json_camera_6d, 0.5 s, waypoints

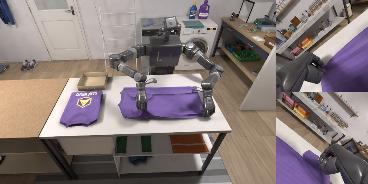R 45 117 1121, 4 83 56, 7 55 -83, 0, tips 16 44 121, 20 59 125, 4 56 124, -12 54 121, -27 56 109. L 497 165 1184, 3 77 63, -1 -63 78, 0, tips 17 -44 120, 21 -60 124, 4 -60 123, -13 -59 122, -28 -61 110. Base. Camera 925, -3 -76 -65
{"right": {"position": [0.045, 0.117, 1.121], "rotation": [0.997, -0.069, 0.038, 0.070, 0.554, -0.829], "gripper": 0.000, "thumb": [0.016, 0.044, 0.121], "index": [0.020, 0.059, 0.125], "middle": [0.004, 0.056, 0.124], "ring": [-0.012, 0.054, 0.121], "little": [-0.027, 0.056, 0.109]}, "left": {"position": [0.497, 0.165, 1.184], "rotation": [-1.000, 0.028, 0.008, -0.012, -0.631, 0.775], "gripper": 0.000, "thumb": [0.017, -0.044, 0.120], "index": [0.021, -0.060, 0.124], "middle": [0.004, -0.060, 0.123], "ring": [-0.013, -0.059, 0.122], "little": [-0.028, -0.061, 0.110]}, "base": [0.000, 0.000, 0.000]}

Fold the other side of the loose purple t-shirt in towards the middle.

{"right": {"position": [0.045, 0.117, 1.121], "rotation": [0.997, -0.069, 0.038, 0.070, 0.554, -0.829], "gripper": 0.000, "thumb": [0.017, 0.052, 0.118], "index": [0.020, 0.050, 0.122], "middle": [0.004, 0.054, 0.123], "ring": [-0.012, 0.055, 0.121], "little": [-0.027, 0.056, 0.109]}, "left": {"position": [0.497, 0.163, 1.190], "rotation": [-1.000, 0.029, 0.009, -0.011, -0.634, 0.774], "gripper": 0.000, "thumb": [0.017, -0.056, 0.116], "index": [0.020, -0.049, 0.122], "middle": [0.004, -0.055, 0.123], "ring": [-0.013, -0.056, 0.122], "little": [-0.028, -0.058, 0.110]}, "base": [0.000, 0.000, 0.000]}
